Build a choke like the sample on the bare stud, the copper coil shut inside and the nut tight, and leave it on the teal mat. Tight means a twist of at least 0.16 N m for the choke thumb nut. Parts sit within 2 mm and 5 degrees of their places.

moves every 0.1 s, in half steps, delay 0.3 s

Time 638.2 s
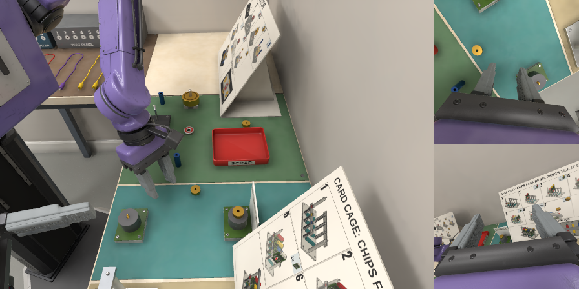C546 R471568277595508529526526407094e339571235 L472627341516597484439497420042e454519413

L548534524514486515500
L529520512
L512510505503496503500
hold
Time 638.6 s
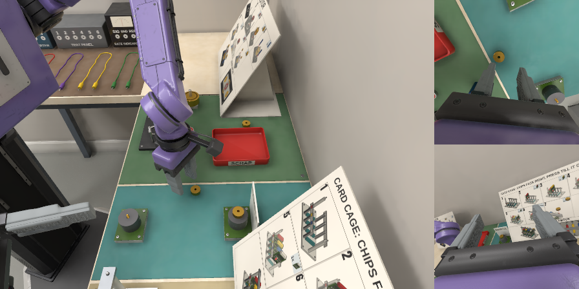C546 R471568277595508529526526407094e339571235 L483634348502600498450499413042e459529412

L500500500
hold
hold
L501506498
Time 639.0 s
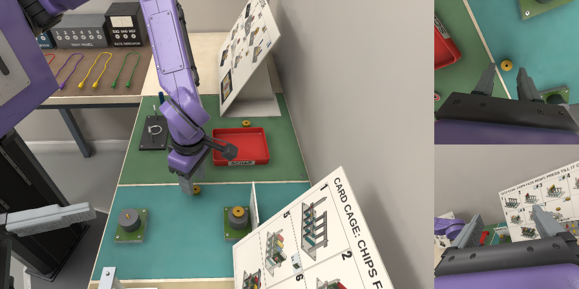C546 R471568277595508529526526407094e339571235 L485636349500600500452500412042e460531412

L501514498
L503530500
L503540500
L503540500
L503532500
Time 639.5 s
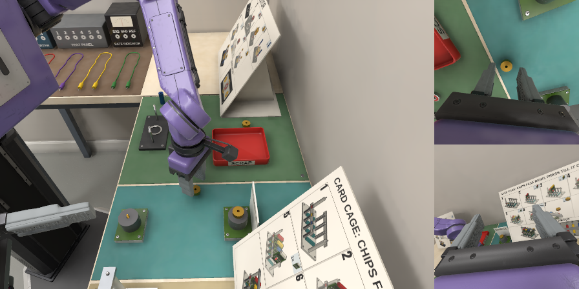C546 R470568277595508529526526407094e339571235 L485638349500600500452500412042e460532411

L502518501
hold
L500502500
L500500500500500500471
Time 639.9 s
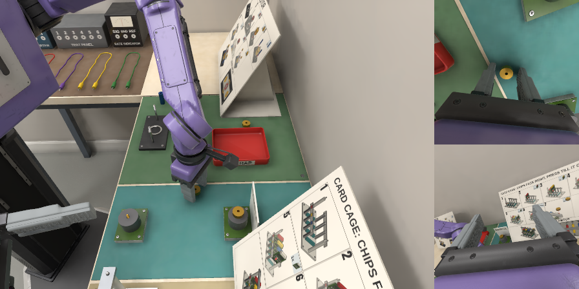C546 R471568277595508529526526407094e339571235 L486644349499600500452500412042e462536409

hold
hold
hold
hold
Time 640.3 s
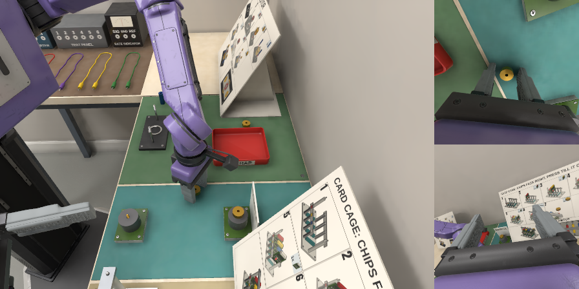C546 R471568277595508529526526407094e339571235 L486644349500600500452500412023e462536409

hold
L491492498
L478480494
L455462484e484460494
L435448474
L417440461
L408442451
